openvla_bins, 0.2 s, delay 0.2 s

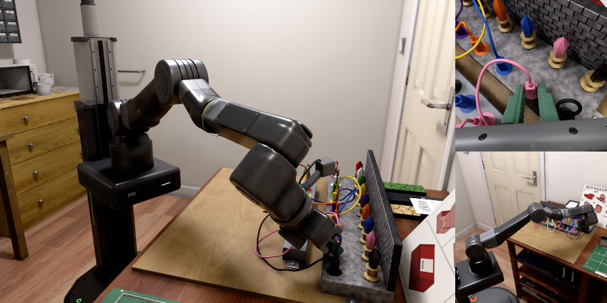R 188 172 632, 62 60 52, 46 26 -85, 17. Camera 407, 0 -95 -30

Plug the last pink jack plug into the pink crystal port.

125 115 122 127 127 131 38
